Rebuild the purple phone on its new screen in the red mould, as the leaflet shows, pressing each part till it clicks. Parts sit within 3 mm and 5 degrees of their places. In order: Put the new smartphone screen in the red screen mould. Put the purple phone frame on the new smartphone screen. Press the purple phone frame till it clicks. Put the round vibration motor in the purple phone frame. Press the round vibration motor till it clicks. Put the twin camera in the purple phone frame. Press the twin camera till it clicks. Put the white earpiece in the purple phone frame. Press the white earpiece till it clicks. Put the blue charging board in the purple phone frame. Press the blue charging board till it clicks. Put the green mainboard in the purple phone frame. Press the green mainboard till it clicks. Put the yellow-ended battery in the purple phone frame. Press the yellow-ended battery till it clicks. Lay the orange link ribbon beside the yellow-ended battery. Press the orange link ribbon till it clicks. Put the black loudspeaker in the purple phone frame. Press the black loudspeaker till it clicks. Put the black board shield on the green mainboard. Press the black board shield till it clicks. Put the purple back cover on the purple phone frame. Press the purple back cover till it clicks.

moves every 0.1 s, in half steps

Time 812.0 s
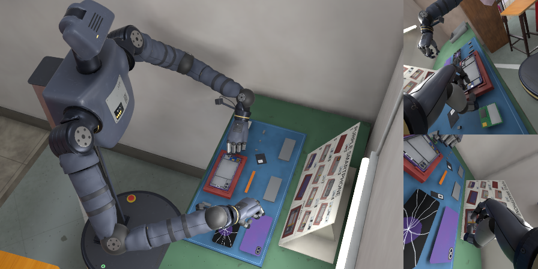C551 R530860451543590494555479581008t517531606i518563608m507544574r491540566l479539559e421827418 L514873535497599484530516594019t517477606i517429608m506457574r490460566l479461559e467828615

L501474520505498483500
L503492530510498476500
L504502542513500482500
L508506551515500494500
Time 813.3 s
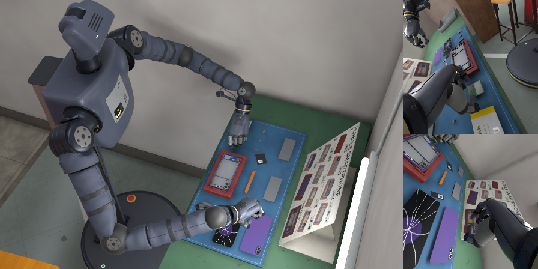C551 R530860451543590494555479581008t517531606i518563608m507544574r491540566l479539559e421827418 L517878550499600500530500595023t517479606i516427608m506457574r490460566l479461559e467824621

L500514498
L500526498500502500500
L500528498
L500522500
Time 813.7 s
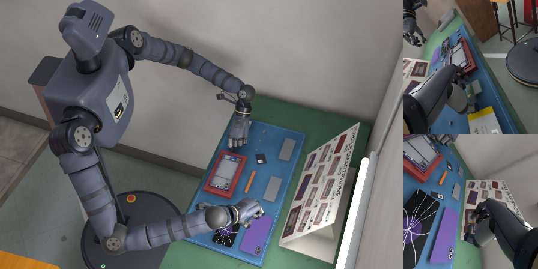C551 R530860451543590494555479581008t517531606i518563608m507544574r491540566l479539559e421827418 L517882549499600500531501595023t517479606i516427608m506457574r490460566l479461559e467825620

hold
hold
Lt500496500i500504500
Lt500495500i500505500
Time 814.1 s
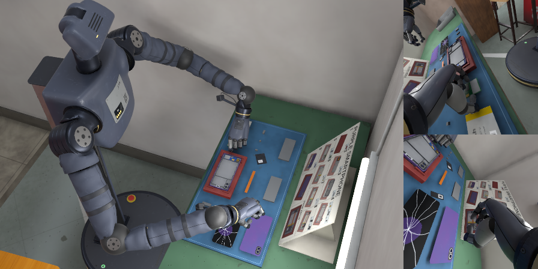C551 R530860451543590494555479581008t517531606i518563608m507544574r491540566l479539559e421827418 L517884550499600500531500595022t517479606i517428608m506457574r490460566l479461559e467826619

hold
Lt500500499i500501500
L500502500t500498499i501503499m500500499r500500499l500500499
Lt500495499i501505498m500500497r500500497l500500497
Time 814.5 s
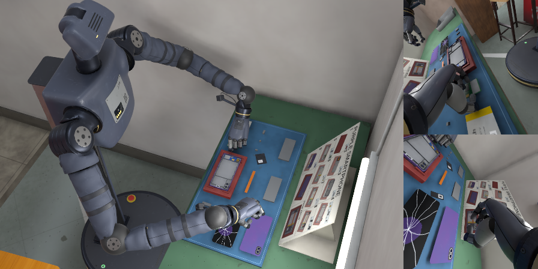C551 R530860451543590494555479581008t517531606i518563608m507544574r491540566l479539559e421827418 L517884549499600500531500595020t517478606i517430608m506457574r490460566l479461559e467826619

Lt500496499i501504498l501500497
Lm500500497r500500497
Lm500500497r500500497l501499498
Lm500500497l500500498
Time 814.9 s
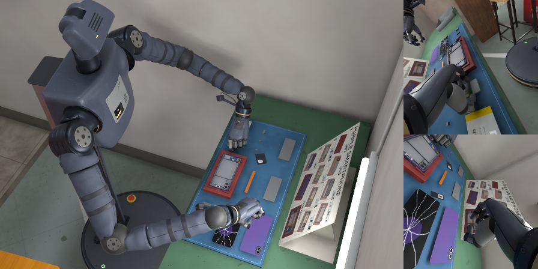C551 R530860451543590494555479581008t517531606i518563608m507544574r491540566l479539559e421827418 L517884549499600500531500595019t517477606i517430607m506456570r490460562l479460556e467826619

Lm500500497r500500497l500500498
L500500500m500500497l500500498
L500492500
L500480498m500499498r500499498l500499499
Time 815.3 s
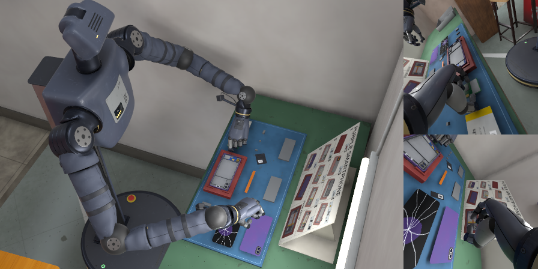C551 R530860451543590494555479581008t517531606i518563608m507544574r491540566l479539559e421827418 L517883549499600500531500595019t517477606i517430607m506456566r490460559l479460553e467826619

L499462496500500498500
L496450490497500494500
L487456466492500485500t500497499i500503499m500500501r500499501l500500501
L474470439484500474500
